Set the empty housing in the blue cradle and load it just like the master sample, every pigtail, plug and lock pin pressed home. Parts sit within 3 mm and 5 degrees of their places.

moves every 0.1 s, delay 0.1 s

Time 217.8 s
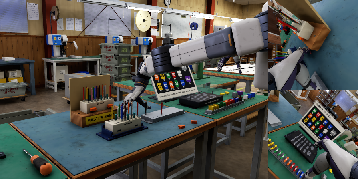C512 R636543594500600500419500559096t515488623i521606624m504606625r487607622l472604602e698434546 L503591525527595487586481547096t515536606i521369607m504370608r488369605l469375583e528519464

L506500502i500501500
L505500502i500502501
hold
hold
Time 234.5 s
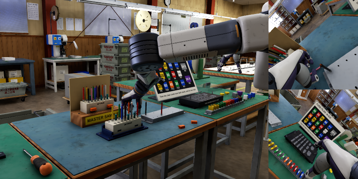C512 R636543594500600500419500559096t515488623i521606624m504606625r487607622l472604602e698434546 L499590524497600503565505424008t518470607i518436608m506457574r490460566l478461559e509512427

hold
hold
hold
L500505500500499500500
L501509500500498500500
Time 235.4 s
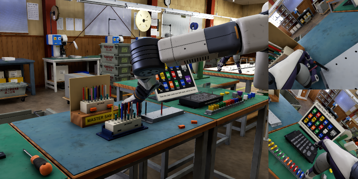C512 R636543594500600500419500559096t515488623i521606624m504606625r487607622l472604602e698434546 L499595524497600504566505425008t518470607i518436608m506457574r490460566l478461559e509515427

hold
hold
L500501500t500495500i500505500
hold
Li500505500
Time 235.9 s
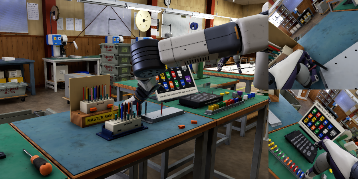C512 R636543594500600500419500559096t515488623i521606624m504606625r487607622l472604602e698434546 L499596524497600504566505425005t518467606i518439608m506457574r490460566l478461559e510516428

Li501505500
Li501505500
Lt500499500i501505500
Lt500498500i500505500
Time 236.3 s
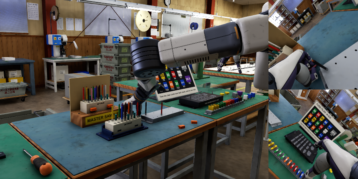C512 R636543594500600500419500559096t515488623i521606624m504606625r487607622l472604602e698434546 L499596524497600504566505425000t518464606i519444608m506457574r490460566l478461559e510516428

Lt500497500
Lt500501500i500501500
Lt500499498i500502498m500500499r500500499l501499499
Lt501498498i501503498m500500497r500500497l501499498
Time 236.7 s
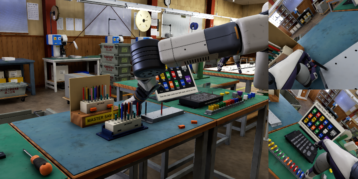C512 R636543594500600500419500559096t515488623i521606624m504606625r487607622l472604602e698434546 L499596524497600504566505425000t517464606i519447608m506457574r490460566l478461559e510516428

L500498500t501496498i501504498l501500497
L500494500m500500497r500500497l500500497
L500486500t500495498m500500497r500500497
L500477500i500504498m500500497r500500497l501499498
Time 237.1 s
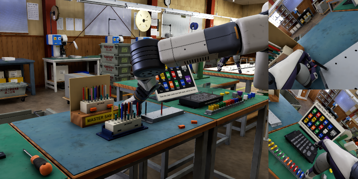C512 R636543594500600500419500559096t515488623i521606624m504606625r487607622l472604602e698434546 L499595524497600503566505425000t518464606i519448608m506457571r490460562l479461556e509515427

L500465500m500500497r500500497l501499498
L500456501m500500497r500500497l500499498
L504452503
L512455506501500499500i501505497m500500497r500499498l500500498
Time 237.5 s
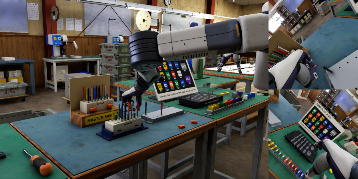C512 R636543594500600500419500559096t515488623i521606624m504606625r487607622l472604602e698434546 L499581524496600504566505425000t517463606i519447608m506457567r491460559l479460553e507506425

L527470514502499498500
L542486522504498497500
L552498527504498496500m500499498r499499499l500499499
L553502528504499496500
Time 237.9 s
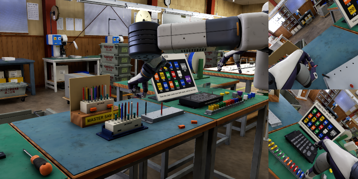C512 R636543594500600500419500559096t515488623i521606624m504606625r487607622l472604602e698434546 L511570531499600508567506426000t517463606i519447608m506457564r491459557l479460552e508505431

L554502529504499496500
L555503528504498496500t500496499m500499499r500499499
L555502528505498496500
L554502528505498496500
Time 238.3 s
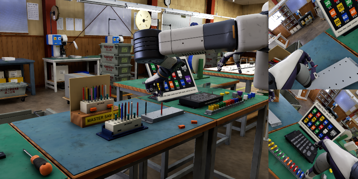C512 R636543594500600500419500559096t515488623i521606624m504606625r487607622l472604602e698434546 L532571542504599513569506428000t517463606i519447608m506455563r490458556l478459551e514510445

L553502528505498496500
L554502528504498496500
L554502528504498496500
L553502527505498497500
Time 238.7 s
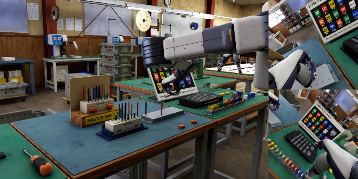C512 R636543594500600500419500559096t515488623i521606624m504606625r487607622l472604602e698434546 L554572553509598519572507431000t517463606i519447608m506455562r490458556l478459551e523515459

L548505524505498496500e529522526
L541509520506498496500e528528519
L527519513507498495500e520530507
L515527507508497495500e512529497
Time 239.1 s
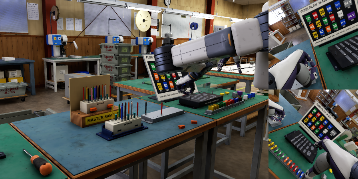C512 R636543594500600500419500559096t515488623i521606624m504606625r487607622l472604602e698434546 L570574562513596525574507433000t517463606i519447608m506455562r490458556l478459551e531521467

L505530502507497495500e508532490
L501525499506498496500e507532486
L499515498e504522489
L500506499
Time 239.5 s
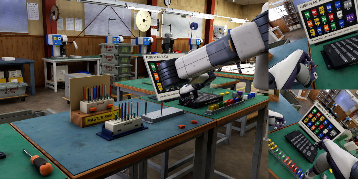C512 R636543594500600500419500559096t515488623i521606624m504606625r487607622l472604602e698434546 L574585564518592535577509436000t517463606i519447608m506455562r490458556l478459551e536535463

hold
hold
L500500500
L499503499
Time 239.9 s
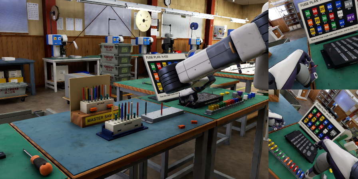C512 R636543594500600500419500559096t515488623i521606624m504606625r487607622l472604602e698434545 L574585564518592535577509436000t517463606i519447608m506455562r490458556l478459551e536535463

L496509497t500497499m500500501
L495511496i501504497r500500501e496499496
L495507495t500498499m500501502l500500501
L496499496499500500500
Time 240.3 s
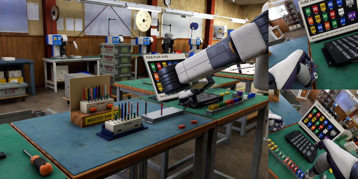C512 R636543594500600500419500559096t515488623i521606624m504606625r487607622l472604602e698434545 L573588563518592535577509436000t517463606i519447608m506455563r490458557l478459551e535535462

L497496497498500501500r500500501
L496493498497499502500m500500501l501500501
L497493497497499503500
L496493497496500503500m500500501r500500501
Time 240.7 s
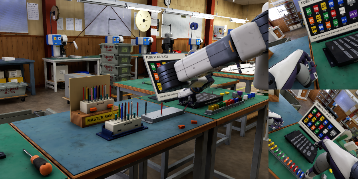C512 R636543594500600500419500559096t515488623i521606624m504606625r487607622l472604602e698434545 L571587561517593533577509437000t517464606i519448608m506456565r490458558l478459552e534534462

L496493496496500503500
L496493496496500503500m500500501
L496493496496500503500
L495494496496500503500
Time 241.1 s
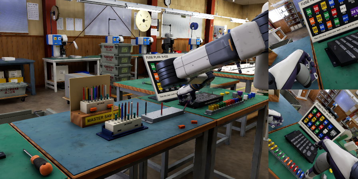C512 R636543594500600500419500559096t515488623i521606624m504606625r487607622l472604602e698434546 L570584560513595528577509436000t517465607i519448607m506456566r490458559l479459553e533531463

L495494496496499503500
L495495495496499503500i500502499l500501501
L495495495496500503500m500500501r500501501
L496496497497500503500m500500502
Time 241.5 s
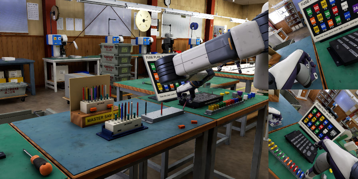C512 R636543594500600500419500559096t515488623i521606624m504606625r487607622l472604602e698434545 L567582557508597523577508436000t517464606i519448607m506456566r490458559l479459554e532528464

L498496499l500500501
L501495501501500499500r500500501
L500492500504502496500
L498489498506503493500
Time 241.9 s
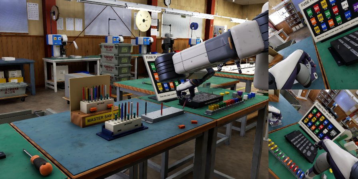C512 R636543594500600500419500559096t515488623i521606624m504606625r487607622l472604602e698434545 L567580557508597522577508436000t517464606i519448607m507456567r490459560l478460554e532527465

L496487496508505491500
L493487494510506489500
L490490491511506487500
L487493489511506486500
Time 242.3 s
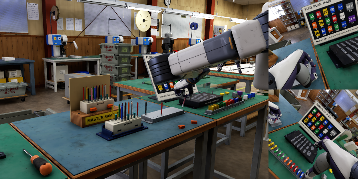C512 R636543594500600500419500559096t515488623i521606624m504606625r487607622l472604602e698434545 L566575556522592532573507432000t517464606i519448607m507456568r490459560l478460554e526527457

L485497487511507486500
L484499487511506487500
L486501489509505488500
L489502492507504490500
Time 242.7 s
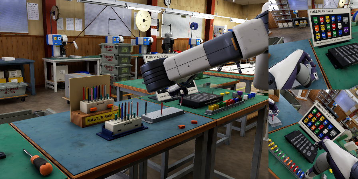C512 R635543594500600500419500559096t515488623i521606624m504606625r487607622l472604602e698434545 L560573551542580543568504426000t517464606i519448607m507456568r490459560l478460554e518531438

L493502495505503493500
L496501497503502496500
hold
hold
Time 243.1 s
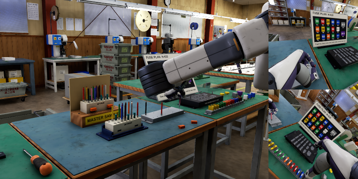C512 R636543594500600500419500559096t515488623i521606624m504606625r487607622l472604602e698434545 L559573550549574545565503424000t517464606i519448607m507456568r490459560l478460554e517532434

hold
L499504499501500497500
L499506499501500494500
hold
hold
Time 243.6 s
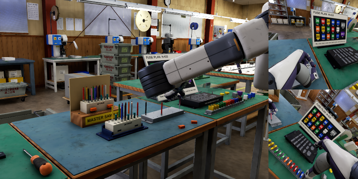C512 R636543594500600500419500559096t515488623i521606624m504606625r487607622l472604602e698434545 L558575549552572546566500425000t517464606i519448607m507456568r490459560l478460554e517533432

hold
L501502500
L501503499
L501505499
L500505500
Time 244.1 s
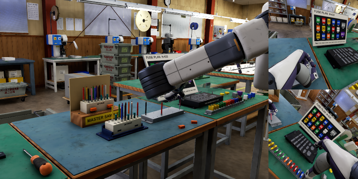C512 R636543594500600500419500559096t515488623i521606624m504606625r487607622l472604602e698434545 L559576549553571546566500425000t517464606i519448607m507456568r490459560l478460554e517533432

L500504500
hold
hold
hold
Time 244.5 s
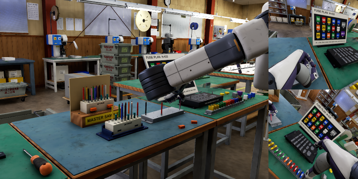C512 R636543594500600500419500559096t515488623i521606624m504606625r487607622l472604602e698434545 L559577549553571546566500424000t517464606i519448607m507456568r490459560l478460554e518534432

L500502500
L500505500
L500506500
L500505500t501497498i500501500
L500503500
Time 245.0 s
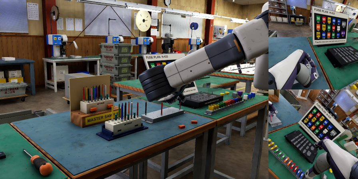C512 R636543594500600500419500559096t515488623i521606624m504606625r487607622l472604602e698434545 L559578549553571546566500424000t517464606i519448607m507456568r490459560l478460554e518535432

hold
hold
hold
Lt500499500
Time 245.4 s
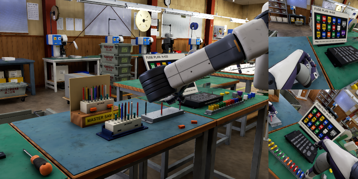C512 R636543594500600500419500559096t515488623i521606624m504606625r487607622l472604602e698434545 L559579549553571546566500425000t518463606i519448608m507456568r490459560l478460554e518535432

Lt500501500i500501500
Lt500502500i500498500
Lt500505501i499495500
Lt500506501i499490500m500500502r500500502l500500501
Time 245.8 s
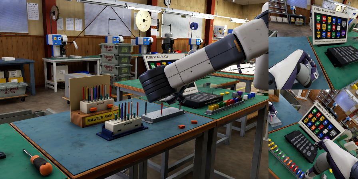C512 R636543594500600500419500559096t515488623i521606624m504606625r487607622l472604602e698434545 L559579549553571546566500425000t517465606i519446608m507456568r490459560l478460554e518535432

Lt500503501m500501503r500501503l501501503
Lt500501500m500501504r500501504l501502503
Lm500501504r500501503l501501503
L500500500499501502500m500500503l500500502
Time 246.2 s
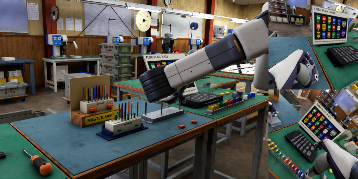C512 R636543594500600500419500559096t515488623i521606624m504606625r487607622l472604602e698434545 L559579549553571546566500425006t517468606i518438608m507457572r490460564l479461558e518535432

L500500501496502506500r500500502
L501499501493503510500m500499501l500500501
L501498502491503513500
L502498501489504516500
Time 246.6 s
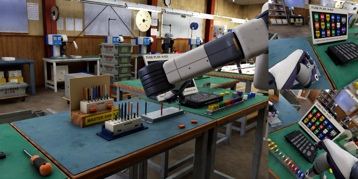C512 R636543594500600500419500559096t515488623i521606624m504606625r487607622l472604602e698434545 L559579549545580538563502422006t517468606i518437608m507456574r490460566l479461559e517530437

L501498501489504518500
L501498501489505519500
L501498501489505519500
L501498501489504519500
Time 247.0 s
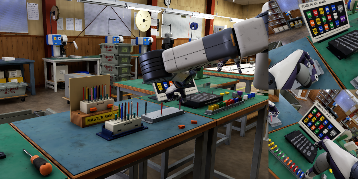C512 R636543594500600500419500559096t515488623i521606624m504606625r487607622l472604602e698434545 L558579549529592525558504419006t517468606i518437608m507456574r490460566l479461559e517524444

L502498501490504519500
L502498501491504518500
L502498502492505518500
L502499501493504516500
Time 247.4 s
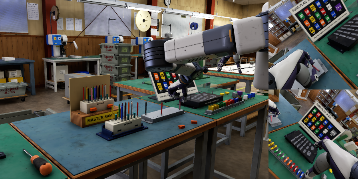C512 R636543594500600500419500559096t515488623i521606624m504606625r487607622l472604602e698434545 L558579549502599510551508414006t517468606i518437608m507456574r490460566l479461559e521514457

L501499501494503513500
L501499501496502508500
L500499500498501504500
L500500500
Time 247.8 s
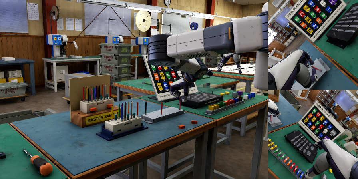C512 R636543594500600500419500559096t515488623i521606624m504606625r487607622l472604602e698434545 L558578549490599505547509412006t517468606i518437608m507456574r490460566l479461559e523511461

L500500500
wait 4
L501501500
hold
hold
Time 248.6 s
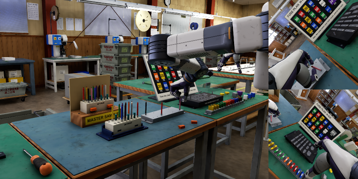C512 R636543594500600500419500559096t515488623i521606624m504606625r487607622l472604602e698434545 L558578549490599505547509412006t517468606i518437608m507456574r490460566l479461559e524511462

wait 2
Lt500495500i500506500
hold
Li501506499
Li501506499
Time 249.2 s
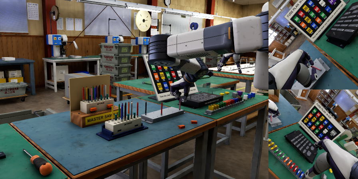C512 R636543594500600500419500559096t515488623i521606624m504606625r487607622l472604602e698434545 L558579549490599505547509412000t517464606i518442608m507456574r490460566l479461559e524511462

Li501505500
Lt500503500i500501500
Lt501497497i501504497m500500499r500500499l500500499
Lt502490493i502509493m500500497r500500497l500500497
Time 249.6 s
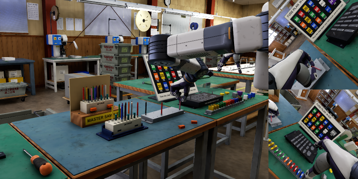C512 R636543594500600500419500559096t515488623i521606624m504606625r487607622l472604602e698434545 L558578549490599505547509412000t517465607i519446609m507456574r490460566l479461559e524511462

L500498500t502486491i503512491l501500497
L500490500t502487493i502511493m500500497r500500497
L499480500t502486493i502513492m500500497r500500497l501499498
L496467497m500500497l500500498
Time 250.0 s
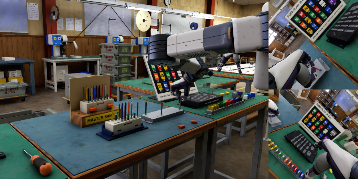C512 R636543594500600500419500559096t515488623i521606624m504606625r487607622l472604602e698434545 L558576549490599505547509412000t518463605i519447607m507456570r491460563l479461556e523509462

L492459492m500500497r500500497l500500498
L480462480m500500497r500500497l500500498
L468473468
L459483460m500500497r499499497l500499498
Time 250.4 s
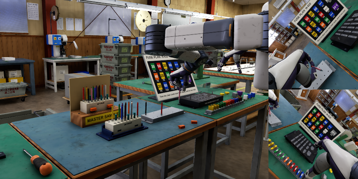C512 R636543594500600500419500559096t515488623i521606624m504606625r487607622l472604602e698434545 L553562544489599505547509412000t518463606i519447607m507456566r491460559l479460554e516500453

L456487457
L457490458
L458490458m500499498r500499499l500499499
L458489458
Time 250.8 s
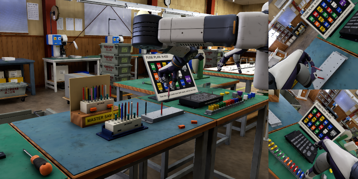C512 R635543594500600500419500559096t515488623i521606624m504606625r487607622l472604602e698434545 L536557528490599505547509412000t518463606i519447607m507456564r490459557l479460552e508495431

L457489458
L457489458r500498499l500499499
L457489458
L457489457
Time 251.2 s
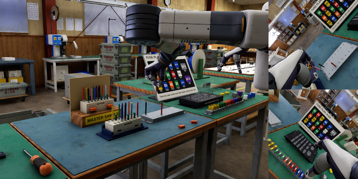C512 R636543594500600500419500559096t515488623i521606624m504606625r487607622l472604602e698434545 L520553511490599505547509412000t518463606i519447607m507455563r490458556l478458551e505492407

L457489457
L458490458
L457489458
L457489458
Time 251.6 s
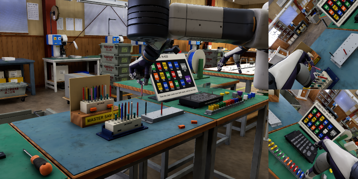C512 R636543594500600500419500559096t515488623i521606624m504606625r487607622l472604602e698434546 L503548494490599505547509412000t518463606i519447607m507455563r490457556l478458551e509490386

L458492459
L462505463
L469521470
L482536482e504509492
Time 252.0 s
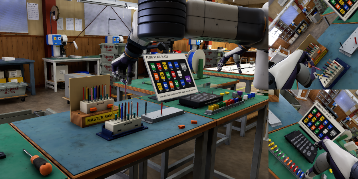C512 R636543594500600500419500559096t515488623i521606624m504606625r487607622l472604602e698434545 L487548479490599505547509412000t518463606i519447607m507455563r490457556l478458551e515492373

L493541493e499509501
L499535499
L501525501
L500512500
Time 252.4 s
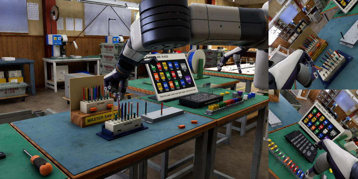C512 R635543594500600500419500559096t515488623i521606624m504606625r487607622l472604602e698434546 L484562476490599505547509412000t518463606i519447607m507455563r490457556l478458551e514495373

hold
L500500500
hold
hold
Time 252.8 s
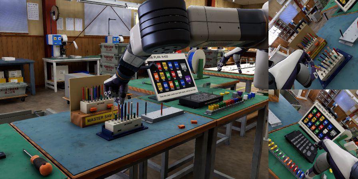C512 R636543594500600500419500559096t515488623i521606624m504606625r487607622l472604602e698434546 L484564476490599505547509412000t518463606i519447607m507455563r490457556l478458551e514496373

hold
L500505500499500500500
L499510500
L499513500499500499500
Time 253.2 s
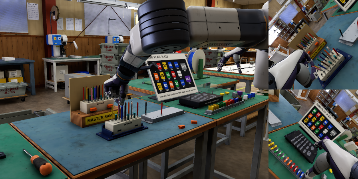C512 R636543594500600500419500559096t515488623i521606624m504606625r487607622l472604602e698434546 L484565476490599504547508412000t518463606i519447607m507455563r490457556l478458551e514496374

L500511500
hold
L500502500
hold
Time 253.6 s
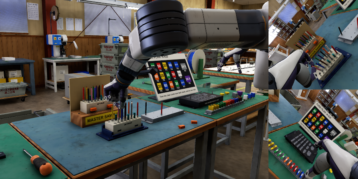C512 R636543594500600500419500559096t515488623i521606624m504606625r487607622l472604602e698434546 L484568476490599504547508412000t518463606i519447607m507455563r490457556l478458551e514497375

hold
L500504500t502484491i504516489
L500507500t502481489i504518487
L500510500t502481488i504518486
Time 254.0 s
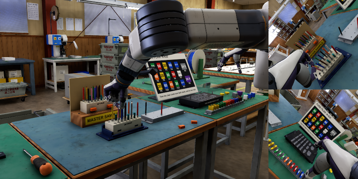C512 R636543594500600500419500559096t515488623i521606624m504606625r487607622l472604602e698434546 L484569476490599504547508412000t518463606i519447608m507455563r490457556l478458551e514497375

L500512499t502480488i504519486
L500512499
L500513498
L500512498
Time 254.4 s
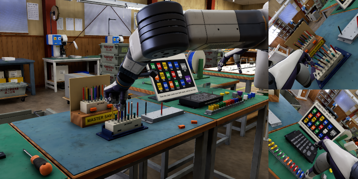C512 R636543594500600500419500559096t515488623i521606624m504606625r487607622l472604602e698434546 L484571476490599504547508412000t517463605i519447608m507455563r490457556l478458551e513498375

hold
L500504499
L499500499t503485492i503516490
L499499500t501495498i501506497
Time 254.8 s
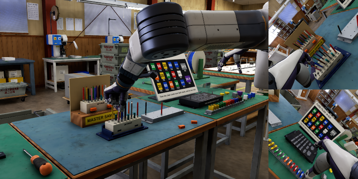C512 R636543594500600500419500559096t515488623i521606624m504606625r487607622l472604602e698434546 L484571476490599504547508412000t517463606i519447608m507455562r490457556l478458551e513498375

Lt500501500i500499500
Lt500503500i500496500
Lt500505500i499494500
L500500500t501507501i499491499m500501505r500502504l500502504
